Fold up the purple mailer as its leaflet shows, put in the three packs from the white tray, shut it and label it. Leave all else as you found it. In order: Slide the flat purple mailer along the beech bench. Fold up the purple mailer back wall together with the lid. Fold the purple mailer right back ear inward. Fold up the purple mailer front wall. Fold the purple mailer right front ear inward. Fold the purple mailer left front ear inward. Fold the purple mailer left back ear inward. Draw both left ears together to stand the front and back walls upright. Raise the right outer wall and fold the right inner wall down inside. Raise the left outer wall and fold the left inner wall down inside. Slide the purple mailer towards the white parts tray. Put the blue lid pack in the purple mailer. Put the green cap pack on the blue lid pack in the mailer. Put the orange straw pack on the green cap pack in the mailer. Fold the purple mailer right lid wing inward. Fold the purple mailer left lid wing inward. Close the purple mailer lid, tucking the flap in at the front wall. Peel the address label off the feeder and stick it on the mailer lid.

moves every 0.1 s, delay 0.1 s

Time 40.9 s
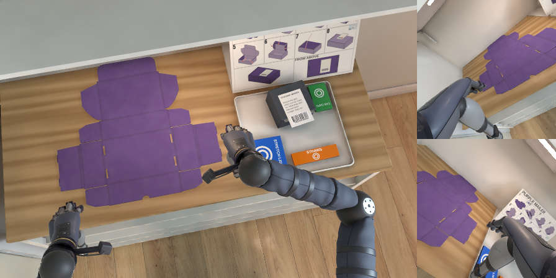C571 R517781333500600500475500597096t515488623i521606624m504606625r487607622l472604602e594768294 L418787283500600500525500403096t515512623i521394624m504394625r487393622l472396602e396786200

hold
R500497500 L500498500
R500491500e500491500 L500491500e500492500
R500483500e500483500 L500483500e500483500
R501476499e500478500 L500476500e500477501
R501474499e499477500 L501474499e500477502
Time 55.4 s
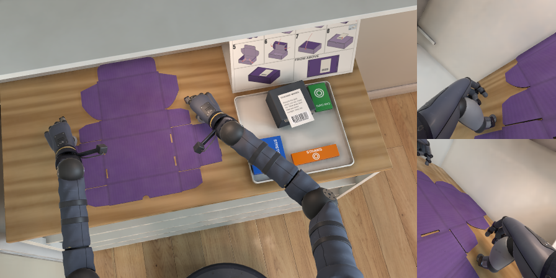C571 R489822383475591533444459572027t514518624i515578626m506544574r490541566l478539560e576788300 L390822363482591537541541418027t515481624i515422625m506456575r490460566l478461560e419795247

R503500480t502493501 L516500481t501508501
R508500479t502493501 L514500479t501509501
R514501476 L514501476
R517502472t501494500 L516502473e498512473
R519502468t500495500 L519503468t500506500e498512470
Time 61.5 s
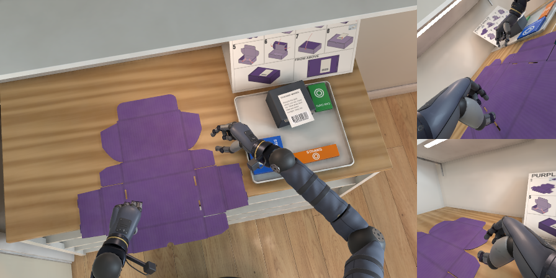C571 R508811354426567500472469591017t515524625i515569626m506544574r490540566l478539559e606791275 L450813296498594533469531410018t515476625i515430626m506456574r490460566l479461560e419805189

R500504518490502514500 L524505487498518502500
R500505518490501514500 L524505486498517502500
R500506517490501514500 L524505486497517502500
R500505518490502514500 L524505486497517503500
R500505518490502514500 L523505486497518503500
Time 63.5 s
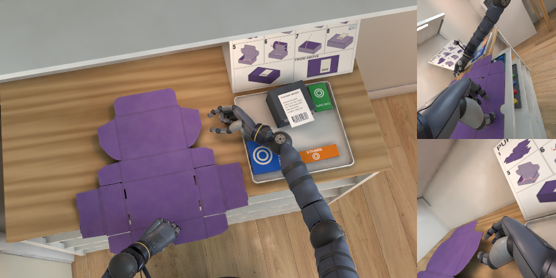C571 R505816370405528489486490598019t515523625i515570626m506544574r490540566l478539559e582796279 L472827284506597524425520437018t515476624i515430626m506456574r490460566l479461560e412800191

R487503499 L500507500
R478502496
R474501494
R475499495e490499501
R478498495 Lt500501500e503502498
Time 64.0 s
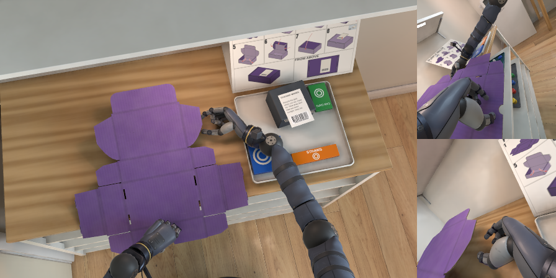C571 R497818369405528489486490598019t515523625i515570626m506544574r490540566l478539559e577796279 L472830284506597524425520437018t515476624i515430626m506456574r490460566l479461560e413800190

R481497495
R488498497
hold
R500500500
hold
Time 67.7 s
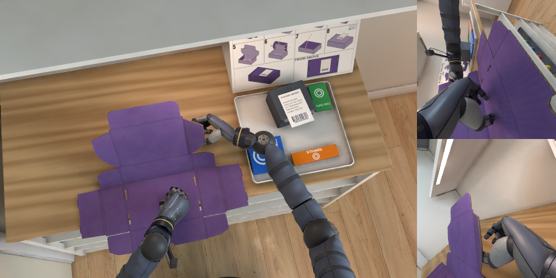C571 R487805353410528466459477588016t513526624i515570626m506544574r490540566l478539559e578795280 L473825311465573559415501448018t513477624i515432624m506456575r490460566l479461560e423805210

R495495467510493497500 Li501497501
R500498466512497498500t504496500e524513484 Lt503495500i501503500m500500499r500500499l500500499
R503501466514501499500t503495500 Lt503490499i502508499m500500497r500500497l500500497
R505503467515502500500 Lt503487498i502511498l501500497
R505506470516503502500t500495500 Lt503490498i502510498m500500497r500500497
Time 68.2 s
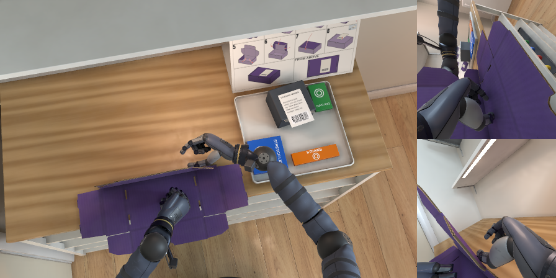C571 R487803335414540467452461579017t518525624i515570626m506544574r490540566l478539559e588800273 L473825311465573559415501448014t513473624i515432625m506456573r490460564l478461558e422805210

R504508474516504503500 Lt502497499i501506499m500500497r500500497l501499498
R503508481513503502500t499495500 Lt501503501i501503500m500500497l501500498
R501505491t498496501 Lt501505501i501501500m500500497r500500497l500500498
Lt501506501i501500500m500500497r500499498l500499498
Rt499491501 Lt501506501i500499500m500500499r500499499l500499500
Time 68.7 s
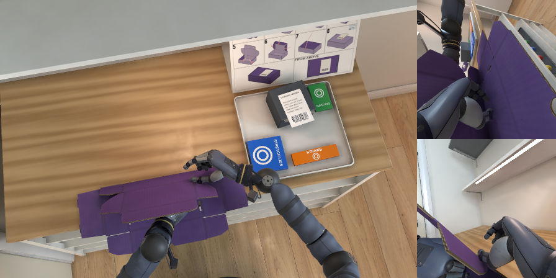C571 R489805326412543480457444571014t517527624i515570626m506544574r490540566l478539559e593808260 L473825311465573560415502448008t514468623i515433625m506456568r490460560l479460555e423806209

R498502504496501498500t498490501 Lm500500501r500499501l500500501
R499499512491503494500t498489501 Lt501505502i500499501m500500503r500500502l500501502
R500497518487504491500t498490501 Lr500500502l500501502
R501496522485505491500e515473531 Li501499501m500500503r500500502
R501498523485506491500 Lr500500502l501500502
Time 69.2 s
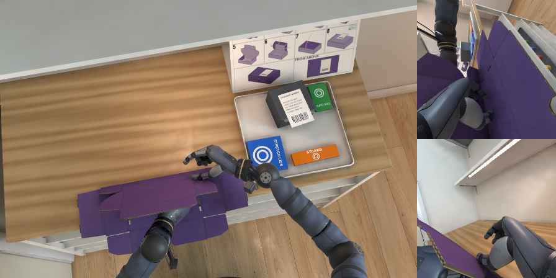C571 R489804330415548477455458579022t515519625i515570626m506544574r490540566l478539559e596803266 L473825311465573559415502448013t513472624i515433625m507456570r490459562l478460556e423806209

R501500523485506491500t499498500
R501501522484505491500t499499500 Lm500500501
R501502522484505492500t499501500 Lr500500501
R501504522485505492500 Lt502503500m500500501
R501506521485505492500t500502500 Li500498500
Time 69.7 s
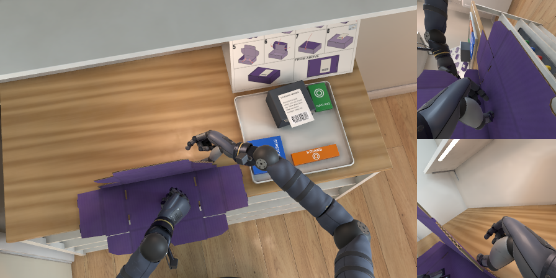C571 R490805341420553471459489591023t514519625i515570626m506544574r490540566l478539559e598792279 L473825311465573559415502448013t513473624i515433625m507457572r490459564l479460558e423806210

R502507521484505492500t500502500
R502510521484505492500t500502500 Ll500500501
R501511520484505493500t500502500
R502513519484505493500t500502500
R502514517484504493500
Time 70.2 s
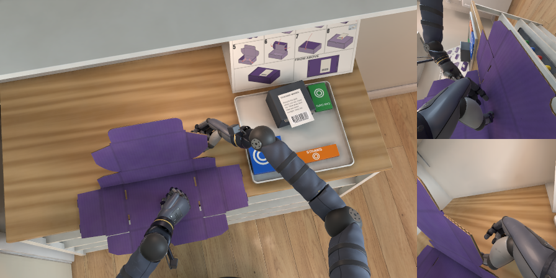C571 R491809351424553462468521592019t514522625i515570626m506544574r490540566l478539559e590785287 L473825311465573559415501448014t513473623i515432624m507457572r490459564l479460559e423806210

R502516516484504494500t501501500
R501513512488504495500
R501507507
hold
R500501501500500500500
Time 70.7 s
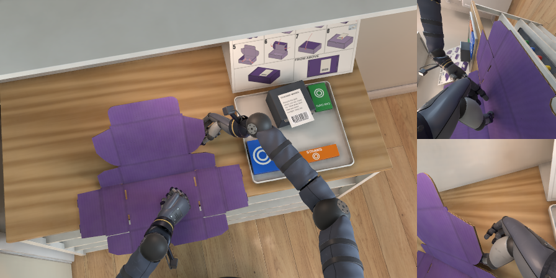C571 R492814357426551456476541588018t515523625i515570626m506544574r490540566l478539559e582780292 L473825311465573559415501448014t513473623i515432624m507457572r490459564l479460559e423806210

hold
R502503500502499500500 L498509500494500498500
R507507498507498499500 L497509501488500495500
R511511497510498499500 L497508502483500492500
R512512496511498499500 L497509502482500491500
R511512497511498499500 L497509502482500491500
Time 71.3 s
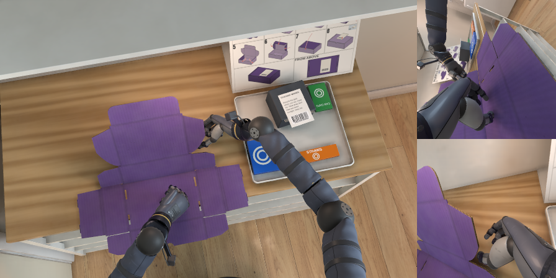C571 R495817356428556459474534591018t515523625i515570626m506544574r490540566l478539559e585782290 L473825312471582550415501448014t513473623i515432624m507457572r490459564l479460559e421803214

R511512496511497498500e517505493 L496510502482500491500
R509508494508498499500 L497510502482500491500i500499501
R505501492501501502500 L497511502482501491500t502501501l500500499
R502495488495503504500 L497511502482501491500t502500501i500500501m500500499r500500499
R501492484491504506500 L497511502483500491500l500500498
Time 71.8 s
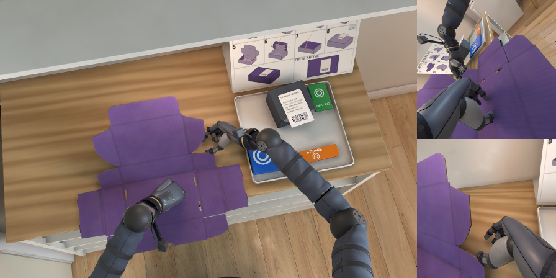C571 R500820352429562466472520594018t515524625i515570626m506544574r490540566l478539559e594785286 L472824313486596525415501448014t513474623i515433624m507457572r490459564l479460559e420798224

R499492483490505507500 L497512501483500491500t502501500
R496493483489506508500 L497512501483501491500i500499500
R492494484490507509500t500498500 L497512501483501491500i500498500
R488496485490507509500 L498512501483500491500t502501501l500500501
R484499489490507508500 L498512500486500493500m500500501
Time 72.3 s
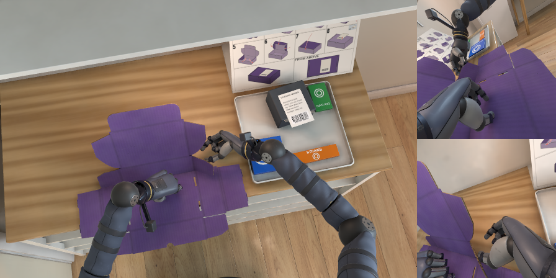C571 R499816343418546464478533592017t514524624i515570626m506544574r490540566l478539559e600789281 L471824314502600497414501448014t513474623i515433624m507457571r490459563l479460557e423795233

R480503494490507507500 Li501499501
R483505498492505506500
R491504501t502499500
R497502501499501501500
L501512497498500499500
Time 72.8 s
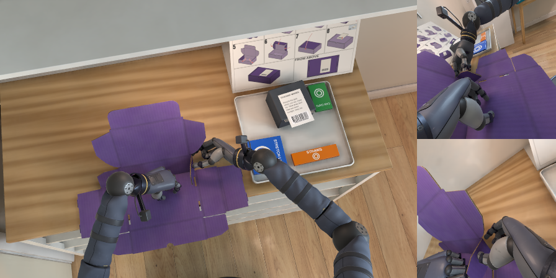C571 R491815340411531467482544588019t515523624i515570626m506544574r490540566l478539559e597793278 L471824314508599487414500448013t514473623i516432625m507457572r490459563l478460558e424793237

hold
Lt501502501r500500501
Li499498500
R500502502
R499502503
R499502503t500501500
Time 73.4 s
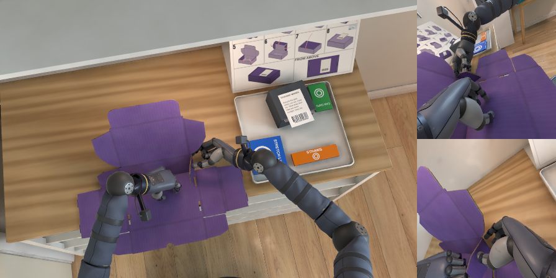C571 R491816340411531468483544588019t516522624i515570626m506544574r490540566l478539559e597793278 L471824314508599486414500448014t513473623i515432625m507457572r490459564l478460558e424793237

Ll501500501
Rt499501500
hold
R498502501t499504500i500495500 Lm499500501
R492503501t500512500i501489500
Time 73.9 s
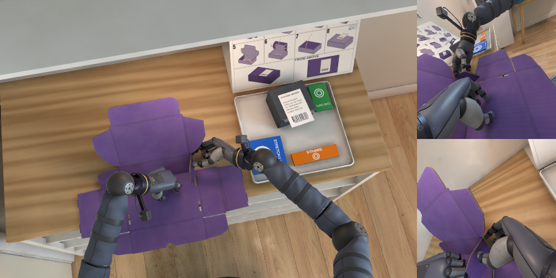C571 R491816340410531468483544588019t515523624i515570626m506544574r490540566l478539559e597793278 L471824314508599486414499448014t513473623i515432625m507457572r490459564l479460559e424793237

R486504500t500512500i500494500
R485503499502500500500t500505500i500497499
R487502498504500500500t501504498i501492497m500500499r500500499l501500499
R489501497506500501500t501501498i501492497m500500498r500500498l501500498
R491501496507500502500t501505498i501489498m500500497r500500497
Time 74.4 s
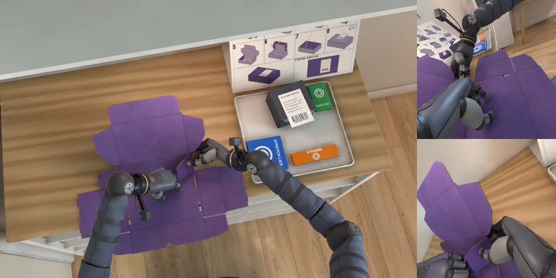C571 R486817340411532468483541590006t515532624i516563625m506544574r490540566l478539559e593794279 L471824314508599486414499448014t513473623i515432625m506457573r490459564l479460559e424793237

R494500495508500502500t501506499m500500497r500500497l500500498
R496500495508500501500t501507499i501493499m500500497r500500497l500500498e504502496
R498500495509500501500t501507498i501493498m500500497l500500498
R499500495508500502500t500508498i501492498m500500497r500501498l500501498
R499500497505500502500t501508498i502491497m500500497r500501498l500501498
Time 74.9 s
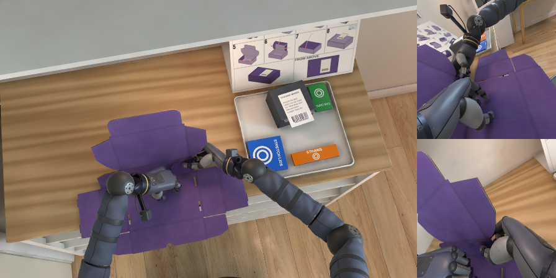C571 R484816337410534473482527595000t515537623i516555624m506544569r490540562l479539556e594796276 L471824314508599486414499448014t513474623i515432625m506457573r490459564l479460559e424793237

Rt501509497i502489496
R498502500t501511496i502487495m500500498r499501498l500501498
Rt501512496i502486495m500501498r499501498
Rt501511497i502488496m500501497r500501497l500501498
Rt501509497i502489496l500501498
Rt501506498i501492497m500500498r500501498
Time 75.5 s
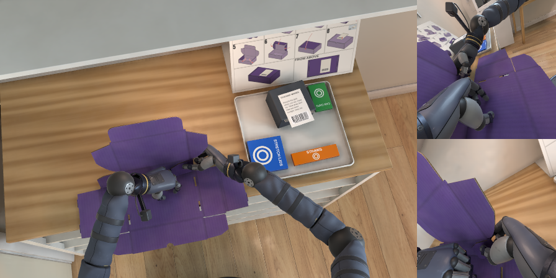C571 R484816336409533475481522596000t515538623i516554625m507545565r490542558l478541553e595797275 L471824314508599486414499448014t513474623i515432625m506457573r490459564l479460559e424793237

Rt501503499i501495498
R499502501499500499500t500502500i500497499
R505502504495500499500t500501500i500499500
R512502507492500498500t500500499i500501500m500500501r500499501
R519502511490500498500t500499500i500502500
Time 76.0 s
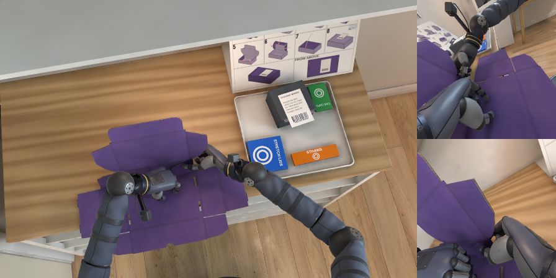C571 R484816336409533474481524595000t515536624i516555625m507545563r490543557l478542551e595796275 L471824314508599486414499448014t513473623i515432625m506457573r490459564l479460559e424793237

R522501511490500498500t500497500i500503500
R522500508492500497500t500496500i500503499
R520500504495499495500t500489501i499512500m500498503r500500503l500499501
R514498498502498494500m500499503r500500504l501497503
R509496492508497493500m500498505r500499503l501498506
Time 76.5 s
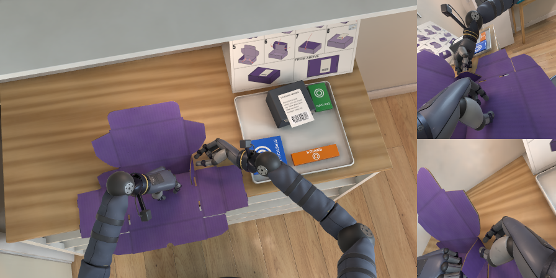C571 R495816340411534469483539591006t515531623i516561625m507544565r490542558l478542551e601792277 L471824314508599486414499448014t513473623i515432625m506457573r490459564l479460559e424793237

R506495487513496491500m500500507r500497504
R504495484515496491500t500498500r500498504l500500504
R503495483516496491500l500499502
R503495483516496490500m500501502l500500502
R503495483516496490500r500501502
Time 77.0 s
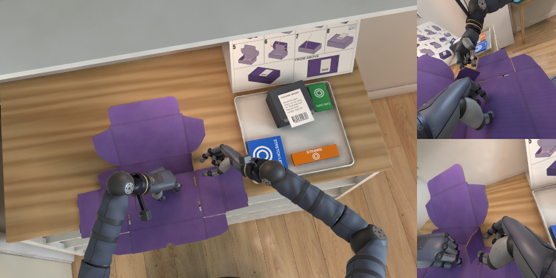C571 R499814333420553474482520596018t515524624i515570625m507543573r490539564l478539558e608790276 L471824314508599486414499448014t513473623i515432625m506457573r490459564l479460559e424793237

R503495483516496491500
R503495483515496491500
R503495483515495490500
R503495483516495490500e508498497
R503496483516496491500e507499496
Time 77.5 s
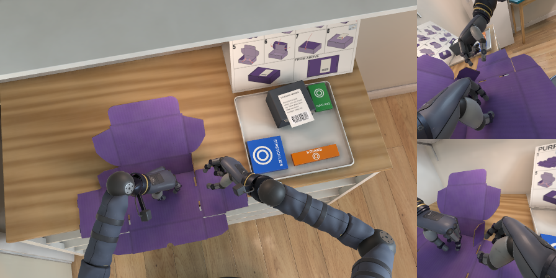C571 R502811323433573487476495597019t515523624i515570625m507544574r490540566l478540559e613790272 L471824314508599486414499448014t513473623i515432625m506457573r490459564l479460559e424793237

R502497482516496491500
R502497481516496491500
R501499478516495492500
R500502475516494494500
R498506471517494496500
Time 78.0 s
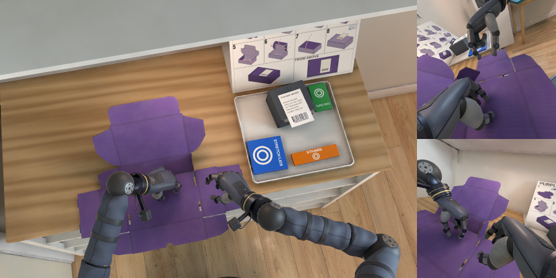C571 R504809313446584507466471589019t515523624i515570625m507544574r490540566l478540559e616791269 L471824314508599486414499448014t513473623i515432625m506457573r490459564l479460559e424793237

R497508467517494497500
R496509465517493498500
R495510465517492498500e506513474
R495511464517492498500e505512472
R496511464517493498500e505512470
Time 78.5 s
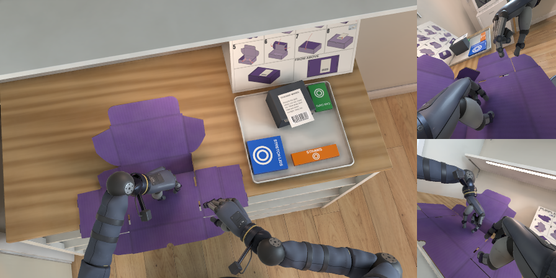C571 R502813296449581527453447571019t515523624i515570625m507544574r490540566l478540559e618798256 L471824314508599486414499448014t513473623i515432625m506457573r490459564l479460559e424793237

R496513467517493499500e504512469
R496515471515494499500e503510470
R496518481510496499500
R495521490506497499500
R494522499503498500500
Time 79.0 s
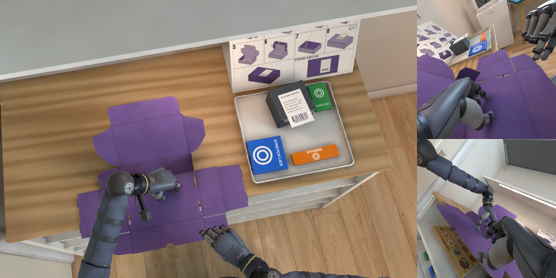C571 R500819280447573542445432549019t515523624i515570625m507544574r490540566l478540559e620804241 L471824314508599486414499448014t513473623i515432625m506457573r490459564l479460559e424793237

R493520504
R491514510500500500500
R490508514
R488504517
R489500516
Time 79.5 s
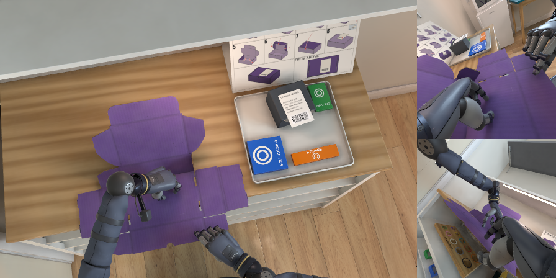C571 R496828282446572544444431545019t515523624i515570625m507544574r490540566l478540559e616807238 L471824314508599486414499448014t513473623i515432625m506457573r490459564l479460559e424793237

R493489510500501500500
R497480503500503500500e497498511
R499475503500505500500e496499510
R499474506500507500500t500503500e492502508
R498475511499509499500t499505500
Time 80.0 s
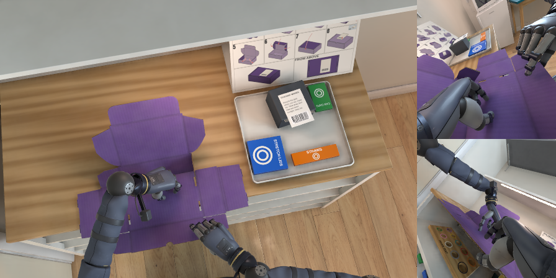C571 R493821286448572546446431548023t516519625i515570625m507544574r490540566l478540559e612808244 L471824314508599486414499448014t513473623i515432625m506457573r490459564l479460559e424793237

R497478515498512498500t499507500
R496483518497514497500t499509499
R496487518496516497500t498512499
R496491520496517496500t498513498
R496493522495517496500t498514498
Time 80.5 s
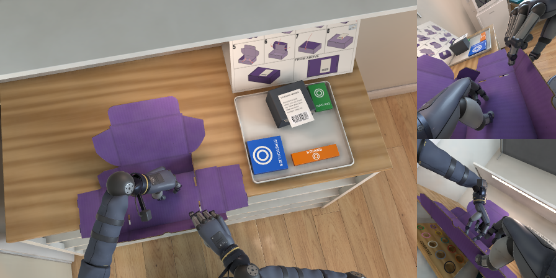C571 R493811293461576553456434562026t516516625i515570625m507544574r490540566l478540559e600812246 L471824314508599486414499448014t513473623i515432625m506457573r490459564l479460559e424793237

R495497525495517497500t499515497e461506504
R495501527495517497500t499515497
R496505528495517497500t499514497
R496509526495515498500
R498508518496510499500
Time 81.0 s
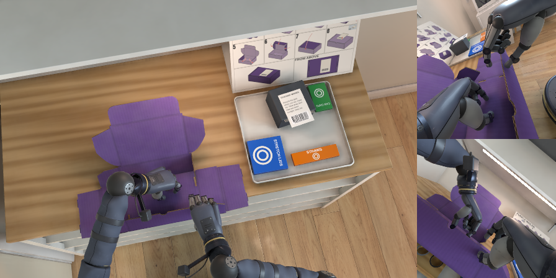C571 R491810305482582554474443578017t515525624i515570625m507544574r490540566l478540559e580816246 L471824314508599486414500448014t513473623i515432625m506457573r490459564l479460559e424793237

Rt500506499
Rt500503499
Rt500501500
Rt500499500
Rt501498501
Rt501497501
Rt501496501
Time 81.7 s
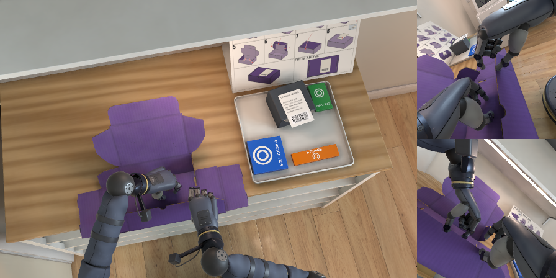C571 R491811308487584553481446582012t515530623i515570625m507544574r490540566l478540559e575816247 L471824314508599486414500448014t513473623i515432625m506457573r490459564l479460559e424793237

R499503500501499500500t501494501
R500500491503493500500t500494501
R502496481504487501500t500494501
R504497476505484502500t500495501e535498499
R504501476505483502500e539496500
R503505478505483502500e539493499
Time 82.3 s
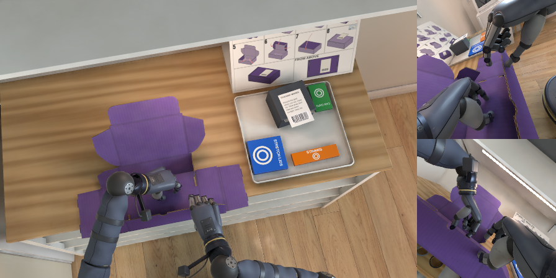C571 R492809302478581555470441575019t515523624i515570625m507544574r490540566l478540559e584816246 L471824314508599486414500448014t513473623i515432625m506457573r490459564l479460559e424793237

R503507481505483503500e539491499
R503509483505483504500e538489500
R504509484503485504500t500501500e534489500
R510502486496494502500t500502500e521493498
R516495486489503500500e510498495
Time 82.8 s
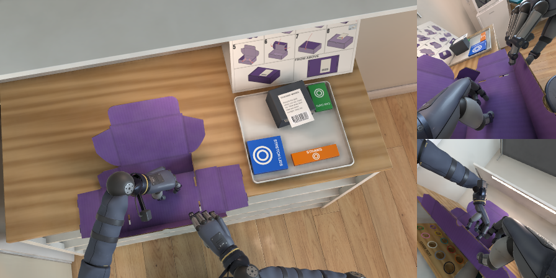C571 R493812291458574552454433558021t515521625i515570625m507544574r490540566l478540559e603811246 L471824314508599486414499448014t513473623i515432625m506457573r490459564l479460559e424793237

R522498486487505501500
R527507487487503504500
R530517493489501508500
R529526501492500511500
R526534511495499513500
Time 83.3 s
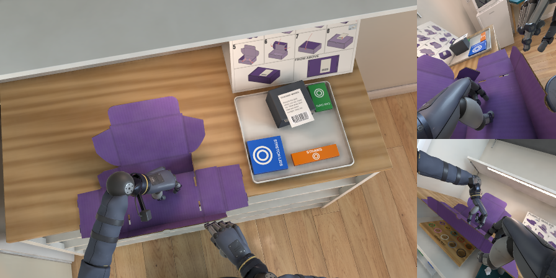C571 R505814283454580538460443572019t515523625i515570625m507544574r490540566l478540559e616807239 L471824314508599486414500448014t513473623i515432625m506457573r490459564l479460559e424793237

R522535516497498513500e526486478
R511522516497499508500e511493492
R500504515496502502500e498499509
R493491518495505499500e491502522
R491488519492506497500
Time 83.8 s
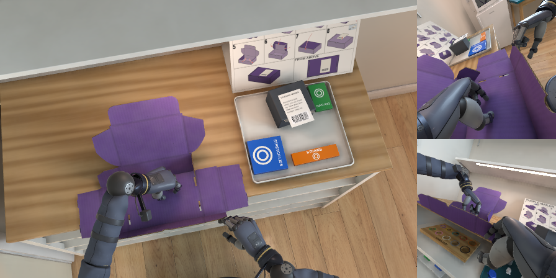C571 R513825289441574532470443576019t515523625i515570625m507544574r490540566l478540559e626801233 L471824314508599486414499448014t513473623i515432625m506457573r490459564l479460559e424793237

R488487518491507496500
R484486514491506496500i500502500
R481487510491506497500
R480488506491506498500
R479489499491506498500
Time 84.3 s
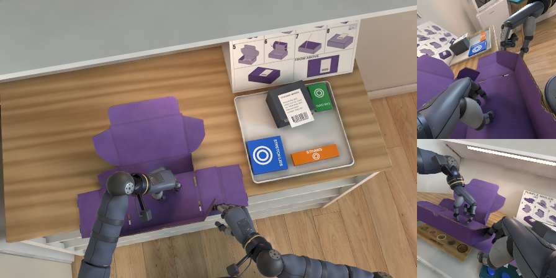C571 R507819297449582527476457587019t515523625i515569625m507544574r490540566l478540559e615805246 L471824314508599486414499448014t513473623i515432625m506457573r490459564l479460559e424793237

R479492493491506498500
R486496494494504498500i499502501
R494499499498501499500
hold
hold
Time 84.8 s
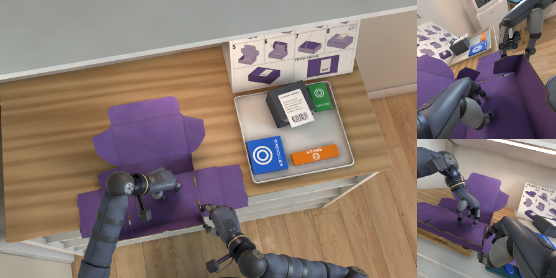C571 R499815294453586521482468593020t515523625i514572626m507544574r490540566l478540559e601810249 L471824314508599486414500448014t513473623i515432625m506457573r490459564l479460559e424793237

Ri500499500
hold
R497501500t500508500i501490500
R492502499t500512500i501492500
R488503497i501491499e489503503
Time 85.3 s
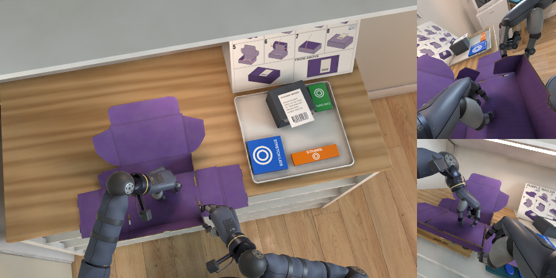C571 R498815294453586521482467593015t515526625i514568626m507544574r490540566l478540559e601811249 L471824314508599486414499448014t513473623i515432625m506457573r490459564l479460559e424793237

R486502497499499500500t501503499i501494499e488503504
R488502498498499500500t502509496i502486496m500500498r500500498l500500499e488502502
R490501499497500499500t502516494i503481494m500500497r500500497l501500497
R492501500497500499500t502515495i502485495
R494500501497500500500t502507498i500497499m500500497r500500497
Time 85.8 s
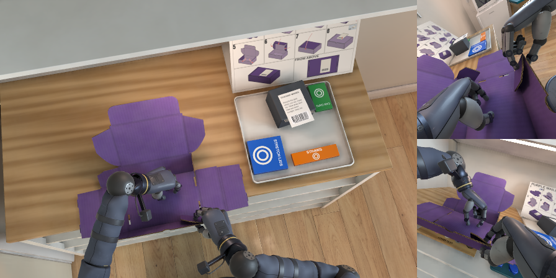C571 R493816292454587518482470594000t514536622i517554623m507544572r490540564l479540558e595812250 L471824314508599486414499448014t513473623i515432625m506457573r490459564l479460559e424793237

R495500501497500500500t503506499i500498500m500500497r500500497l501500498
R495501502497500499500t504508498i501495499m500500497l500500498
R497501503497500499500t504510497i502492497m500500497r500500497l500500498
Rt504512496i502489496m500500497l500500498
R498501502t504513495i502489495m500500497r500501497l500501498
